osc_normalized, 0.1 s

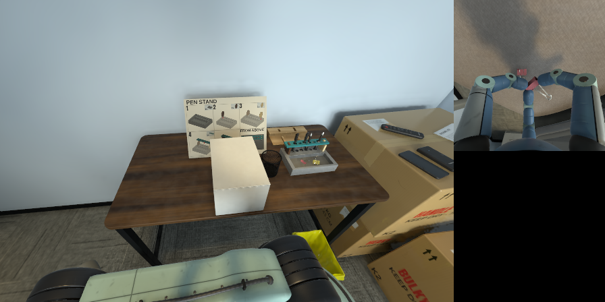R 381 415 522, 6 -2 -100, -13 99 -3, 17, tips 0 -12 130, 21 11 131, -13 6 131. Base. Head -58 42. Camera 32 139 1384, 40 -63 -67, -85 -53 0

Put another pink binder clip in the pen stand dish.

[0.011, -0.053, 0.110, -0.012, 0.021, -0.014, 0.97, 0.000, 0.000, 0.000, 0.000, 0.000, 0.000, 0.000, 0.000, 0.000, 0.000, 0.000, 0.000, 0.000, 0.000]
